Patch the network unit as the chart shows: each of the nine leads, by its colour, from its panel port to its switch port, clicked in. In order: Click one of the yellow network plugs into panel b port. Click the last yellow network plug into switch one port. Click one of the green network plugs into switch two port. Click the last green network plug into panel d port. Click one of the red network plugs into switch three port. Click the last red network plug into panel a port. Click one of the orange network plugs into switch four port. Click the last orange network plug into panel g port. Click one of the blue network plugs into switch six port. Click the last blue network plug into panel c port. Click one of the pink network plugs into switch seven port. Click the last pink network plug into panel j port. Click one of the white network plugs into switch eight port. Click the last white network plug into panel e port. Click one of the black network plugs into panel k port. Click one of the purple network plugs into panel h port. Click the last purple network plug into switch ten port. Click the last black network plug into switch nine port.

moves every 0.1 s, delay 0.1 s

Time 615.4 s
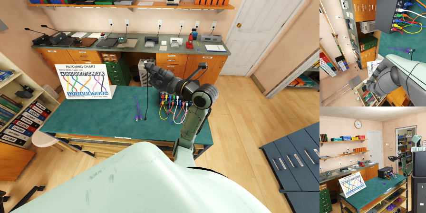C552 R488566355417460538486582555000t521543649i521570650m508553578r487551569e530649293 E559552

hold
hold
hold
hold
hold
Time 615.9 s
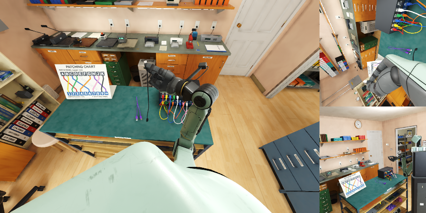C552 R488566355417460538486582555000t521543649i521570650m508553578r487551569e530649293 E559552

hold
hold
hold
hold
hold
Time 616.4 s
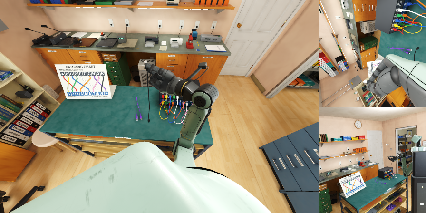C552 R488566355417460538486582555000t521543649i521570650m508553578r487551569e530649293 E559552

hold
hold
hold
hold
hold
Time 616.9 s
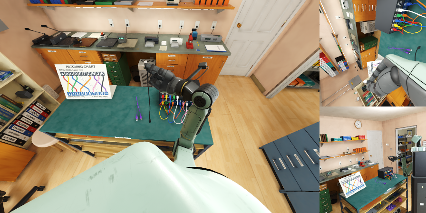C552 R488566355417460538486582555000t521543649i521570650m508553578r487551569e530649293 E559552

hold
hold
hold
hold
hold
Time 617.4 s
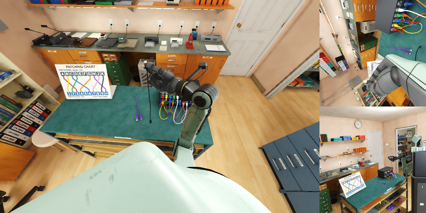C552 R488566355417460538486582555000t521543649i521570650m508553578r487551569e530649293 E559552

hold
hold
hold
hold
hold
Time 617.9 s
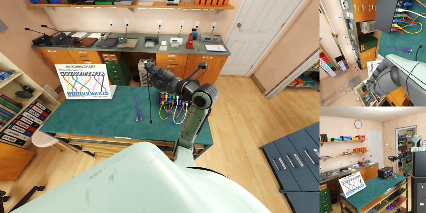C552 R488566355417460538486582555000t521543649i521570650m508553578r487551569e530649293 E559552

hold
hold
hold
hold
hold
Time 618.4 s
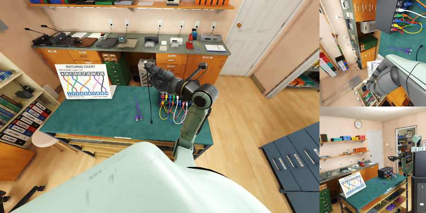C552 R488566355417460538486582555000t521543649i521570650m508553578r487551569e530649293 E559552

hold
hold
hold
hold
hold
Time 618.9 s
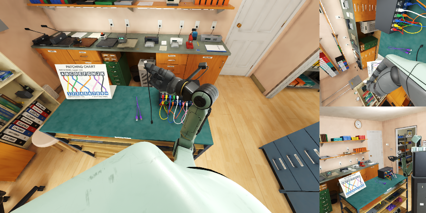C552 R488566355417460538486582555000t521543649i521570650m508553578r487551569e530649293 E559552

hold
hold
hold
hold
hold
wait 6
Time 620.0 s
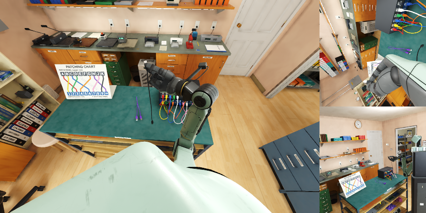C552 R488566355417460538486582555000t521543649i521570650m508553578r487551569e530649293 E559552

hold
hold
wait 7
R503507498
R507515496
R512522495500501501500
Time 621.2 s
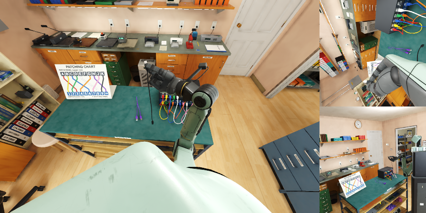C552 R488568355417460538486582555000t521543649i521570650m508553578r487551569e530650292 E559552

R516528496
R521532500
R526533504
R530533506
R531531506499501500500
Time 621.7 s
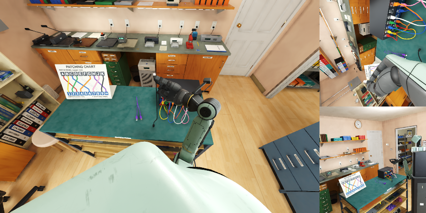C552 R498583355417459539485582555000t522543649i521570650m508553578r487551569e529658276 E559552

R532528506499503500500t501506498i501495499m500500501r500499501
R534527506498504499500
R535526506497504499500
R535526505497504499500t501507498i501492497
R534526505497504499500t501508498i501491497m500501498r500501499
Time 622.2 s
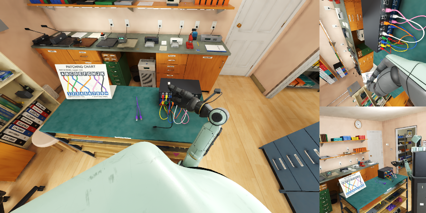C552 R517599358419461543488583554000t522544648i522571651m508553579r487550570e531661267 E559552

R534526505496505500500t501509498i501490497r500501498
R534526505495506500500t501510497i502489497
R533526505495506499500t501512496i502488496m500500499
R533527505494506499500
R533527505494506499500i502487496m500500499
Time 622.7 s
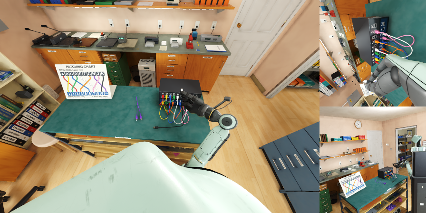C552 R536614361423465553494587548000t522544649i522570650m508554577r487551568e533661263 E559552

R533526506492507499500
R532526507490507500500
R531525507488507500500
R530524507486507500500
R528523507486507500500
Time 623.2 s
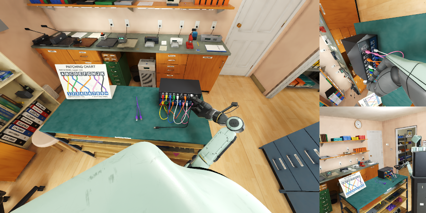C552 R555630365430476567499594534000t522544648i522570650m508554576r487551568e538660264 E559552

R525523508485506501500
R520521508485504502500
R514518508485502502500
R511517508484501503500
R509516509485501503500
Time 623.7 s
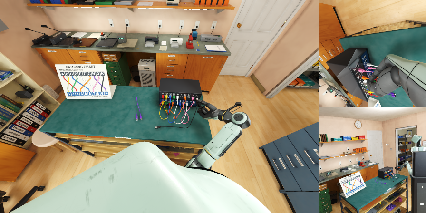C552 R568643370436493577498600507000t522544649i522570650m508554576r487551568e545656270 E559552

R508517511488500502500
R506519512491500502500
R504517512
R502513510498501500500
R500507505
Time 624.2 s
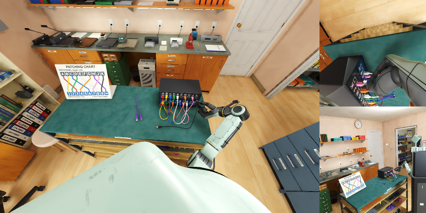C552 R572653376436505577493599487000t522544649i522570650m508554576r487551568e550651277 E559552

Rt501510497i502489496r500501499
R500500500t501506498i501493497
Rt500505499i500494498m500500501r500500501
Rm500500502
Rr500499502
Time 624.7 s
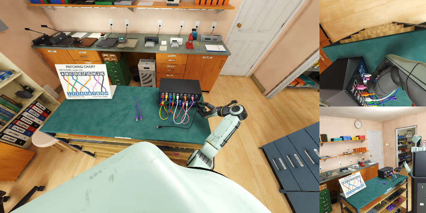C552 R572655377437506577493599487000t522543649i521570650m508554576r487552567e550651278 E559552

Ri501494498
hold
hold
R501500502501499500500t501508497i501491497
R501500506503499499500t501509497m500500499r500500499
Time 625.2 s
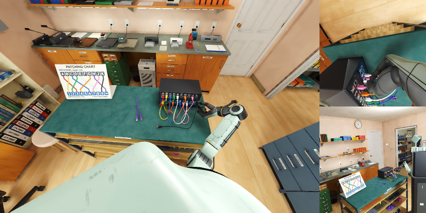C552 R572655377437506577493599487000t521543649i521570650m508554578r487551569e550651278 E559552

R502500510505499499500
R502500513506499499500m500500498r500501498
R502500512506499498500
R501500509505499498500
R501500506503500499500
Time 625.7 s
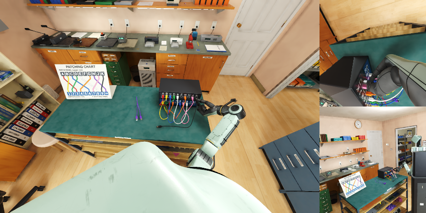C552 R573655383435501576496600495000t522544649i521570650m508554576r487552568e550650279 E559552

R501500505
R500500504
R500500504
R501500503
R500500503
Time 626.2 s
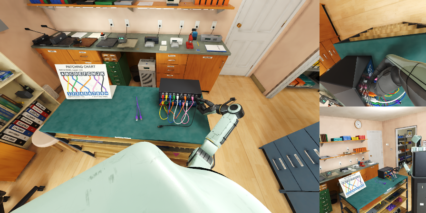C552 R573655386435499576496600498000t521544649i521570650m508554576r487552567e551649281 E559552

R500499503
R500498504
Rt501511497i502488497
Rt501513496i502486496
Rt502514495i503484494
